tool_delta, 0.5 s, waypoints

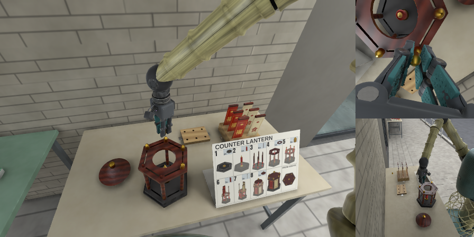R -57 456 465, 0 100 1, -62 -1 78, 14. Base. Head -3 40. Camera 758, 0 65 76, 100 0 0

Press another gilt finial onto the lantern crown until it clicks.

R605469489500501483486 B500500500
